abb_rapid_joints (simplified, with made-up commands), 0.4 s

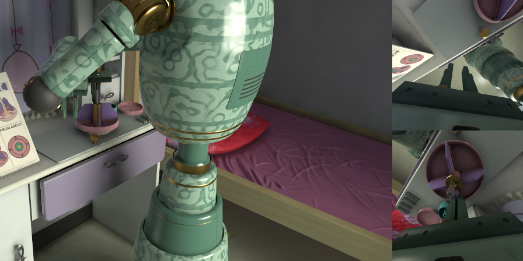R joints 55 7 -70 65 81 -103 121, 480 -38 113, 0 -1 -100, 58 82 -1, 3. L joints 33 38 -52 114 90 -124 53, 361 187 158, -1 0 -100, -72 -69 1, 22. Torso joints 425. Base. Camera -647 1036 752, 48 -77 -43, -82 -57 11
T_ROB_R: MoveAbsJ [54.6,6.6,-70.3,64.6,81.4,-103.2,120.5], v10, fine, tool0;
T_ROB_R: g_MoveTo 2.8;
T_ROB_L: MoveAbsJ [32.8,38.0,-52.2,114.2,90.0,-123.7,53.3], v10, fine, tool0;
T_ROB_L: g_MoveTo 22.0;
Set_torso [425.3];
Set_base [0.0,0.0,0.0];

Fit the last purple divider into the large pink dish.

T_ROB_R: MoveAbsJ [54.1,6.2,-70.3,63.2,80.4,-101.8,119.5], v20, fine, tool0;
T_ROB_R: g_MoveTo 0.0;
T_ROB_L: MoveAbsJ [32.9,37.9,-52.2,114.0,90.0,-123.7,53.1], v10, fine, tool0;
Set_base [0.0,0.1,0.0];
